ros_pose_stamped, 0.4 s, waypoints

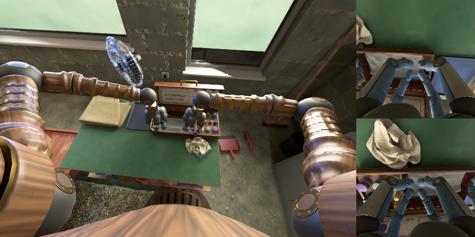R 533 -48 937, 5 10 -99, 70 70 10, 23, tips 0 -21 179, 21 0 179, 0 21 179, -21 0 179. L 534 150 937, 4 -9 -100, -70 70 -9, 23, tips 0 21 179, 21 0 179, 0 -21 179, -21 0 179. Camera 105 3 1707, 53 4 -85, 7 -100 0
right_pose: {position: {x: 0.5328, y: -0.0479, z: 0.9372}, orientation: {x: 0.381, y: 0.923, z: 0.053, w: 0.003}}
right_gripper: {position: 0.0227}
right_thumb: {thumb_x: 0.0000, thumb_y: -0.0210, thumb_z: 0.1787}
right_index: {index_x: 0.0212, index_y: 0.0002, index_z: 0.1788}
right_middle: {middle_x: 0.0001, middle_y: 0.0213, middle_z: 0.1788}
right_ring: {ring_x: -0.0210, ring_y: -0.0002, ring_z: 0.1786}
left_pose: {position: {x: 0.5338, y: 0.1498, z: 0.9369}, orientation: {x: -0.382, y: 0.923, z: -0.049, w: 0.001}}
left_gripper: {position: 0.0226}
left_thumb: {thumb_x: 0.0000, thumb_y: 0.0213, thumb_z: 0.1787}
left_index: {index_x: 0.0213, index_y: 0.0000, index_z: 0.1789}
left_middle: {middle_x: -0.0002, middle_y: -0.0208, middle_z: 0.1788}
left_ring: {ring_x: -0.0212, ring_y: 0.0004, ring_z: 0.1790}

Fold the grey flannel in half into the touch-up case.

right_pose: {position: {x: 0.5431, y: -0.0596, z: 0.9825}, orientation: {x: 0.384, y: 0.918, z: 0.083, w: -0.060}}
right_thumb: {thumb_x: 0.0000, thumb_y: -0.0209, thumb_z: 0.1787}
right_index: {index_x: 0.0213, index_y: 0.0002, index_z: 0.1788}
right_middle: {middle_x: 0.0001, middle_y: 0.0215, middle_z: 0.1787}
right_ring: {ring_x: -0.0211, ring_y: -0.0002, ring_z: 0.1786}
left_pose: {position: {x: 0.5440, y: 0.1613, z: 0.9814}, orientation: {x: -0.383, y: 0.918, z: -0.079, w: -0.061}}
left_index: {index_x: 0.0210, index_y: 0.0005, index_z: 0.1787}
left_middle: {middle_x: -0.0002, middle_y: -0.0208, middle_z: 0.1787}
left_ring: {ring_x: -0.0214, ring_y: 0.0004, ring_z: 0.1790}
